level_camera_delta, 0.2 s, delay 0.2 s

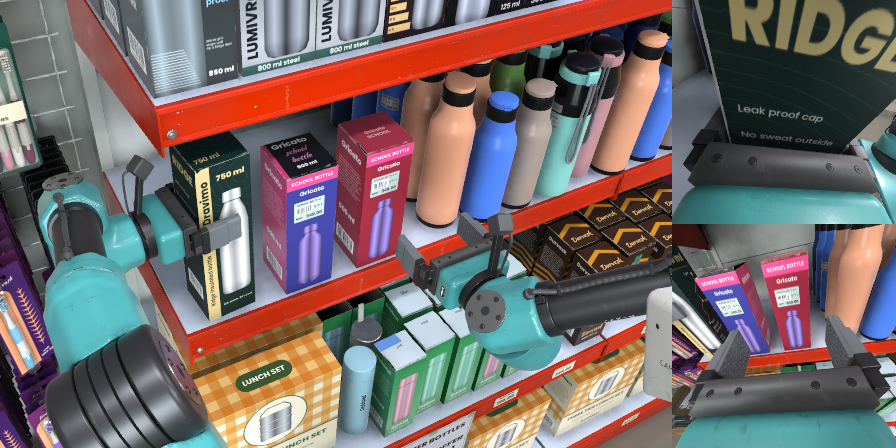R 174 720 751, -48 0 88, 88 0 48, 94. L -137 716 795, 83 0 55, 55 0 -83, 88. Camera 1952, 3 68 73, 100 -5 0

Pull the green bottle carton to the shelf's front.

L495501496500500500505
